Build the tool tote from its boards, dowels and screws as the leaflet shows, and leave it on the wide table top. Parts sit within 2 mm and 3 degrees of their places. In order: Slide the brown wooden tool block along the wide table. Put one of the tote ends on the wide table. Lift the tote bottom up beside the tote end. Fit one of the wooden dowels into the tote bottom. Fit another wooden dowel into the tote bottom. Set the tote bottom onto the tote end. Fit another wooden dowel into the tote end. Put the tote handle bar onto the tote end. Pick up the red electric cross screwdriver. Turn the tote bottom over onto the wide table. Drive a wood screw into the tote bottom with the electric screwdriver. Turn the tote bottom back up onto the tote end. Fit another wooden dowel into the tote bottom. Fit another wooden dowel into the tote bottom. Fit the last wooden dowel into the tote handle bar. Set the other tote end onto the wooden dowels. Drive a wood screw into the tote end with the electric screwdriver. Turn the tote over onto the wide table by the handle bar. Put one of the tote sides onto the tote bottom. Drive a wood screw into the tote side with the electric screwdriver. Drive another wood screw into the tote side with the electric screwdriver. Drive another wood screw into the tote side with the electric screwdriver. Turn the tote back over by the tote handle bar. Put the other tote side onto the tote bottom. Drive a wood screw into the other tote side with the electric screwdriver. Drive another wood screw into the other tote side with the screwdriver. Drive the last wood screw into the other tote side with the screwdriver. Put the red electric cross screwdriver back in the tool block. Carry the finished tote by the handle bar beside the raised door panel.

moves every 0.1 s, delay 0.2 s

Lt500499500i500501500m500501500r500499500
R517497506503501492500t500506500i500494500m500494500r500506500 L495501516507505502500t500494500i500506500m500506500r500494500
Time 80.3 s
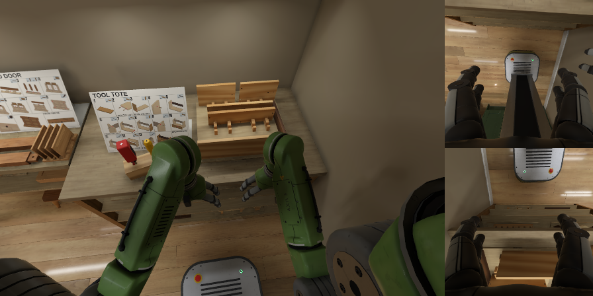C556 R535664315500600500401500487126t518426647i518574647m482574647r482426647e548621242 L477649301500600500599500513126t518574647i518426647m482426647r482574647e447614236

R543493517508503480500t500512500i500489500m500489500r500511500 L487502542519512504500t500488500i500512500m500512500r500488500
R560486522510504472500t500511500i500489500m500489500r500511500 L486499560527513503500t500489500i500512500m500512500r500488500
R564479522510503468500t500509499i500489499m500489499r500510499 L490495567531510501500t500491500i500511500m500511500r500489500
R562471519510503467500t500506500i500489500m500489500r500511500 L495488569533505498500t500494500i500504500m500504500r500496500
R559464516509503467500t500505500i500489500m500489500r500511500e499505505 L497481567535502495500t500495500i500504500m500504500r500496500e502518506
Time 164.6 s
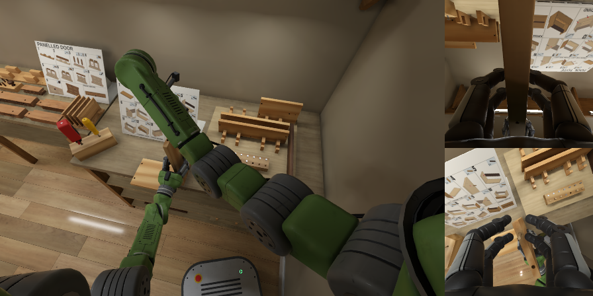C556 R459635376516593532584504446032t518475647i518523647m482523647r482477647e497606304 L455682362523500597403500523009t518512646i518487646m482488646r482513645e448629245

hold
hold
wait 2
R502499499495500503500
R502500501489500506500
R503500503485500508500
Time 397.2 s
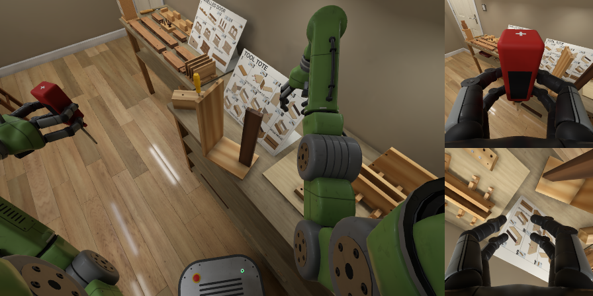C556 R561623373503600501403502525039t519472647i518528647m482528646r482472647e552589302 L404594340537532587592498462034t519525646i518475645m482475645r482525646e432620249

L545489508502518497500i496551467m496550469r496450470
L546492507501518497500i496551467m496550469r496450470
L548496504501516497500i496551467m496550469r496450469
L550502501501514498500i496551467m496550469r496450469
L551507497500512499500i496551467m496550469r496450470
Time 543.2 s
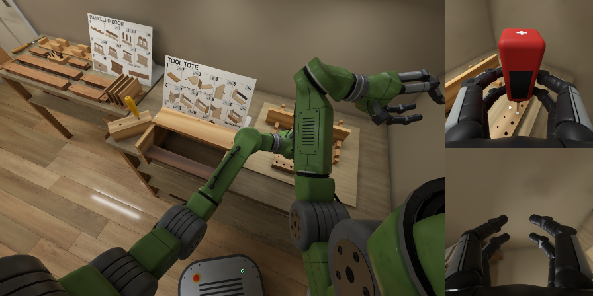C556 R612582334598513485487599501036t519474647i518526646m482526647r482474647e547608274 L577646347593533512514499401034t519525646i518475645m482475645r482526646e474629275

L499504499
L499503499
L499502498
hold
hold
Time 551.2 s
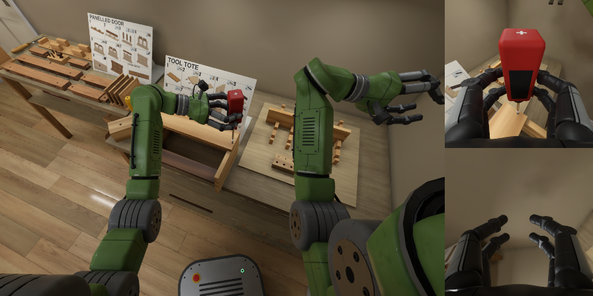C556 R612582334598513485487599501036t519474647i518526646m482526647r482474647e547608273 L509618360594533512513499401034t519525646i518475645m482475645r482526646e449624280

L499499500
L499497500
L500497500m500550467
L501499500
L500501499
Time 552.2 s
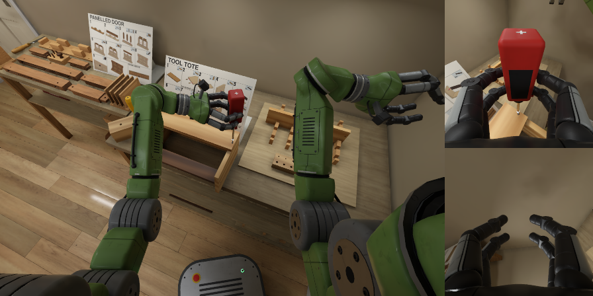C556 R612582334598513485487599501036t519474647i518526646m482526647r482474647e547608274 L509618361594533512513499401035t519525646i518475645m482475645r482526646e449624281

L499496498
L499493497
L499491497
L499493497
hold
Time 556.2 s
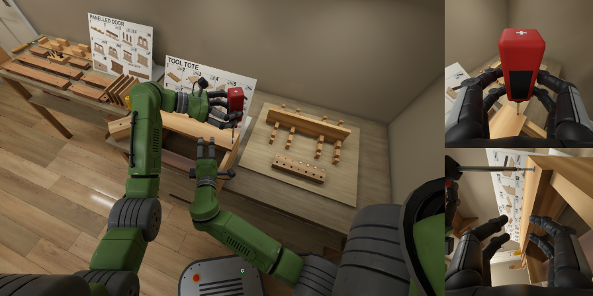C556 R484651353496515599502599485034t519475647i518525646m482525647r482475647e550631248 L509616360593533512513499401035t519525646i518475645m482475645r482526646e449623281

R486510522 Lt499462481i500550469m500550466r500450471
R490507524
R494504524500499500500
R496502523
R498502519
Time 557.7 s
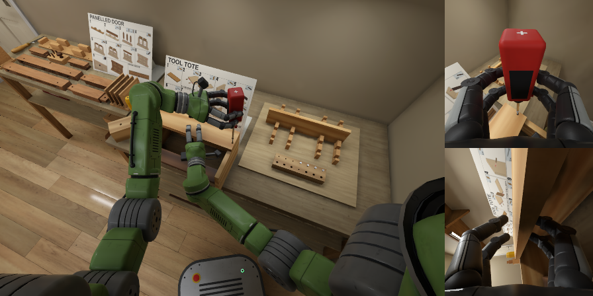C556 R473659374488514598503599486034t519475647i518525646m482525647r482475647e535633261 L509616360594533512513499401035t518526646i518475645m482475645r482526646e449623281

hold
Rt500503500i500498500m500497500r500504500
Rt500505500i500496500m500495500r500506500
Rt500505500i500496500m500495500
Rt500505500i500496500m500495500r500506500
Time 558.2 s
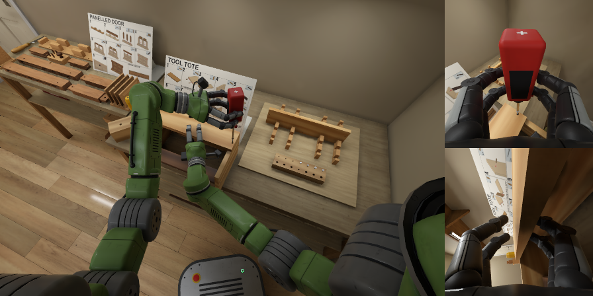C556 R473659374488514598503599486033t519476647i518525646m482525647r482476647e535633261 L509616360594533512513499401035t518526646i518475645m482475645r482526646e449623281

Rt500505500i500496500m500495500r500506500
Rt500505500i500496500m500495500r500506500
Rt500505500i500496500m500495500r500506500
Rt500505500i500496500m500495500r500506500
Rt500505500i500496500m500499500r500501499
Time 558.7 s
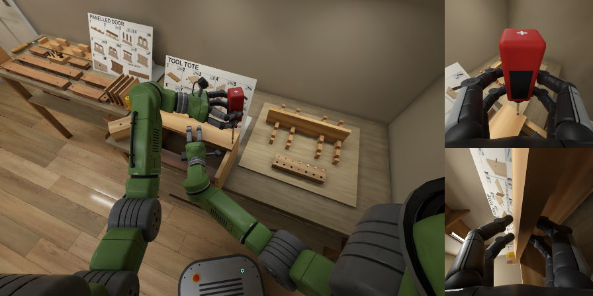C556 R473659374488514598503599486019t519484647i518519646m482517647r482485647e535633261 L509616360594533512513499401035t518526646i518475645m482475645r482526646e449623281

Rt500501500i500499500m500498499r500503499
Rt500514493i500480491m500477490r500523489
Rt500527484i500462477m500460475r500540475
Rt500536475i500452463m500450461r500549460
Rt499534476i500453464
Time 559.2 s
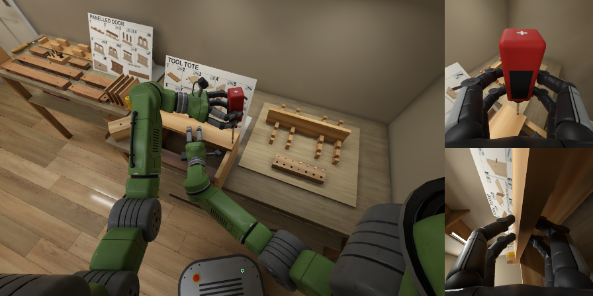C556 R473659374488514598503599486012t519488647i518516646m482516647r482488647e535633261 L509616360594533512513499401035t518526646i518475645m482475645r482526646e449623281

hold
Rr500547462
Rt500533478
hold
hold
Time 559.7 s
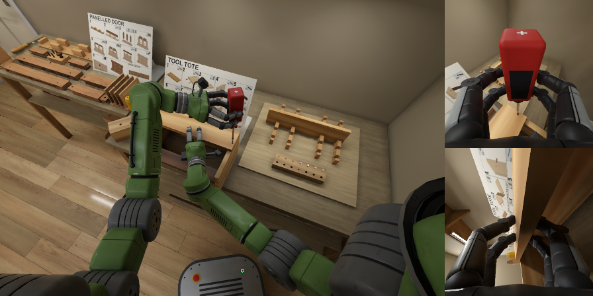C556 R473659374488514598503599487009t518490645i518515646m482515646r482490646e535633261 L509616360594533512513499401035t518526646i518475645m482475645r482526646e449623281

L501500499
R501500499 L501501499
L501502498
L500502498
L500502499t500462481i499550469m499550465r499450471
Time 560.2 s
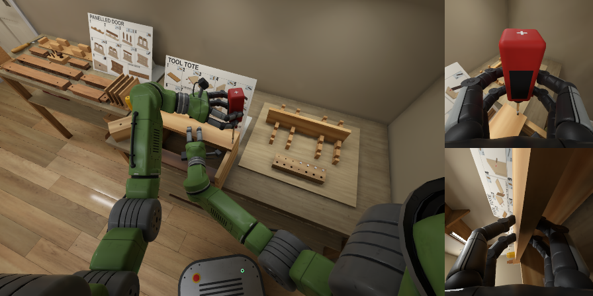C556 R473659374488514598503599487009t519490645i518515646m482515646r482490646e535633261 L509616360594533512513499401035t518526646i518475645m482475645r482526646e449623281

L500502500
L501503499
L501503499
hold
L500502499
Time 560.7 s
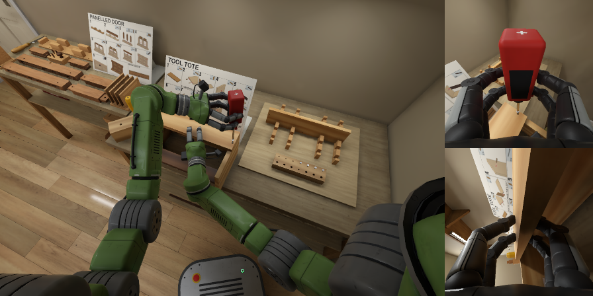C556 R473659374488514598503599487009t519490645i518515646m482515646r482490646e535633261 L509618360594533512513499401035t519526646i518475645m482475644r482526646e449624280

hold
hold
hold
hold
hold
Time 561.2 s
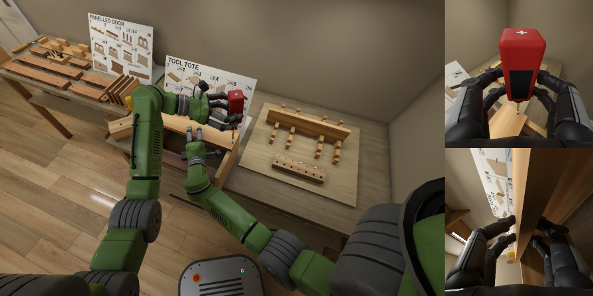C556 R473659375488514598503599487009t519490645i518515646m482515646r482490646e535633261 L509618361594533512513500401035t519526646i518475645m482475644r482526646e449624281

hold
hold
hold
hold
hold
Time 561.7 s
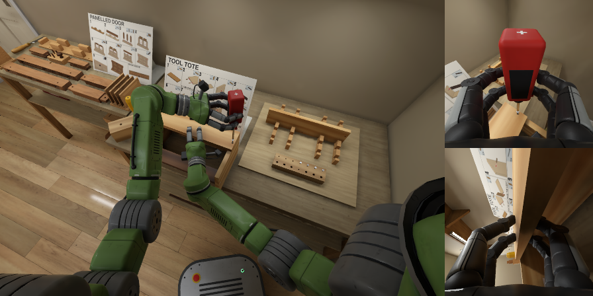C556 R473659375488514598503599487009t519490645i518515646m482515646r482490646e535633261 L509618361594533512513500401035t519526646i518475645m482475644r482526646e449624281

hold
hold
hold
hold
hold
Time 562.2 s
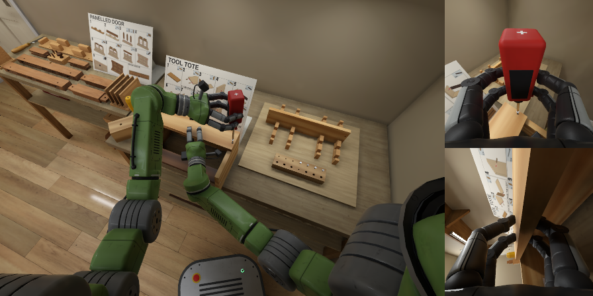C556 R473659375488514598503599487009t519490645i518515646m482515646r482490646e535633261 L509618361594533512513500401035t519526646i518475645m482475644r482526646e449624281

hold
hold
Rt500532478i500453464m500451461r500546463
hold
hold
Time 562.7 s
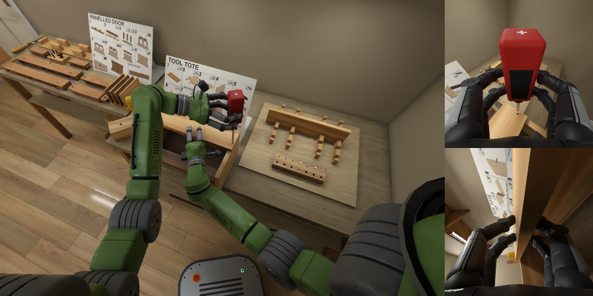C556 R473659375488514598503599487009t519490645i518515646m482515646r482490646e535633261 L509618361594533512513500401035t519526646i518475645m482475644r482526646e449624281

hold
hold
hold
hold
hold
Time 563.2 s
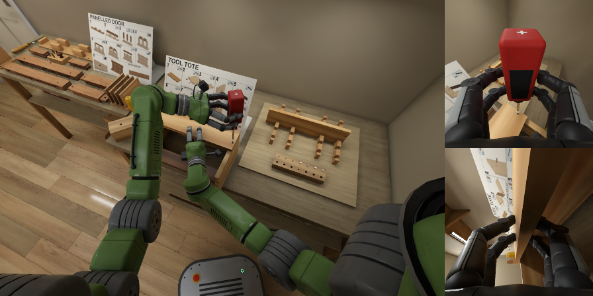C556 R473659375488514598503599487009t519490645i518515646m482514646r482489646e535633261 L509618361594533512513500401035t519526646i518475645m482475644r482526646e449624281

hold
hold
hold
hold
hold
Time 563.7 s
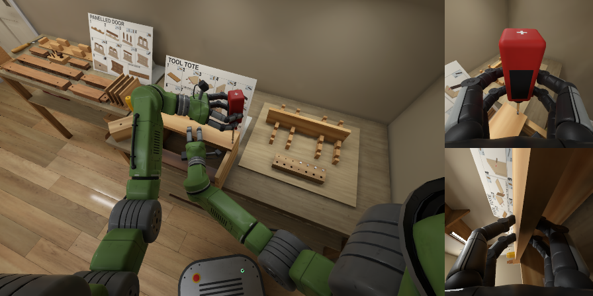C556 R473659375488514598503599487009t519490645i518515646m482514646r482489646e535633261 L509618361594533512513500401035t519526646i518475645m482475644r482526646e449624281

hold
hold
hold
hold
hold
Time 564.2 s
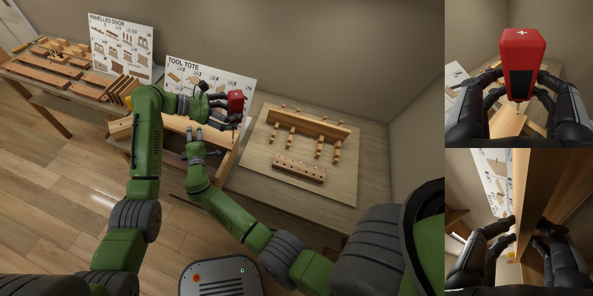C556 R473659375488514598503599487009t519490645i518515646m482514646r482489646e535633261 L509618361594533512513500401035t519526646i518475645m482475644r482526646e449624281

hold
hold
hold
hold
hold
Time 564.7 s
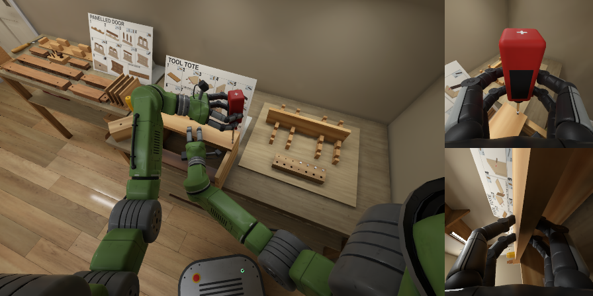C556 R473659375488514598503599487009t519490645i518515646m482514646r482489646e535633261 L509618361594533512513500401035t519526646i518475645m482475644r482526646e449624281

hold
hold
hold
hold
R501500499500499500500
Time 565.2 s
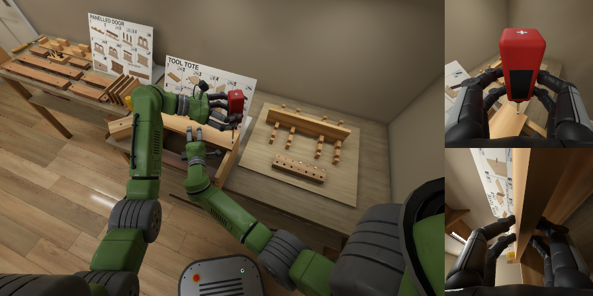C556 R473659375488514598503599487009t519490645i518515646m482514646r482489646e535633261 L509618361594533512513500401035t519526646i518475645m482475644r482526646e449624281

R502500500
hold
hold
hold
Li499550469m499550465r499450472
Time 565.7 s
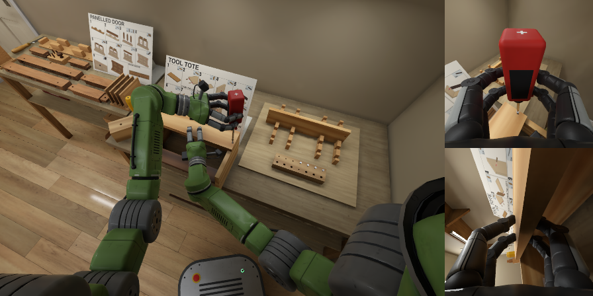C556 R473659375487513598503599487009t519490645i518515645m482514646r482489646e536634261 L509618361594533512513500401035t519526646i518475645m482475644r482526646e449624281

hold
hold
hold
hold
hold
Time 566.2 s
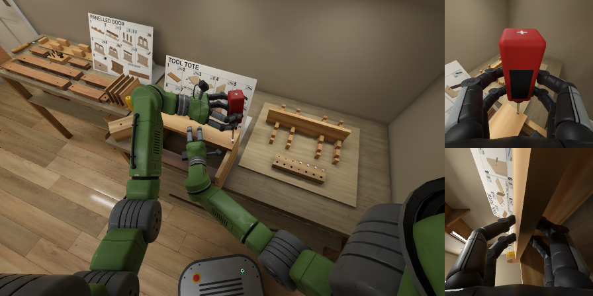C556 R473659375487513598503599487009t519490645i518515645m482514646r482489646e536634261 L509618361594533512513500401035t519526646i518475645m482475644r482526646e449624281

hold
hold
hold
Rt500532479i500453463m500451460r500546464
hold
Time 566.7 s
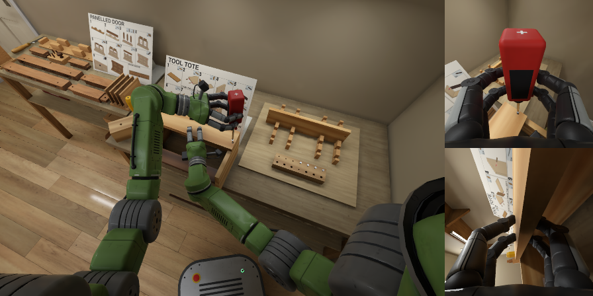C556 R473659375487513598503599487009t519490645i518515645m482514646r482489646e536634261 L509618361594533512513500401035t519526646i518475645m482475644r482526646e449624281

hold
hold
hold
hold
hold
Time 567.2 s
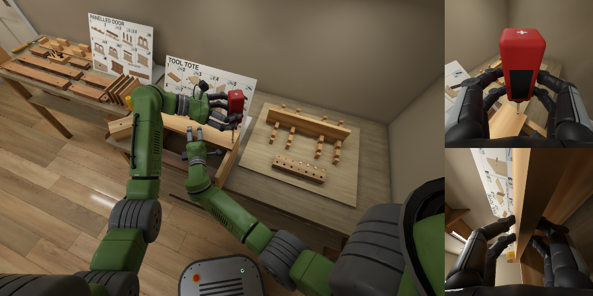C556 R473659375487513598503599487009t519490645i518515645m482514646r482489646e536634261 L509618361594533512513500401035t519526646i518475645m482475644r482526646e449624281

hold
hold
hold
hold
hold
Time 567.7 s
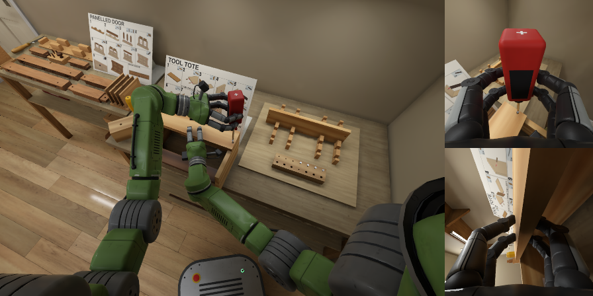C556 R473659375487513598503599487009t519490645i518515645m482514646r482489646e535634261 L509618361594533512513499401035t519526646i518475645m482476644r482526647e449624280

hold
hold
hold
R502500500499499501500
hold
hold
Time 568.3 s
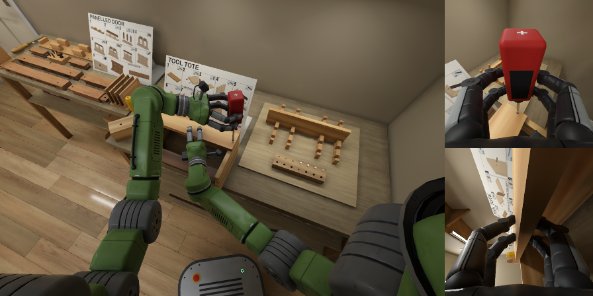C556 R473659375487513598503599487009t519490645i518515645m482514646r482489646e536634261 L509618360594533512513499401035t519526646i518475645m482475644r482526647e449624280

hold
hold
R502500500
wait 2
L501502499
L501505499
L501507499
L501509499
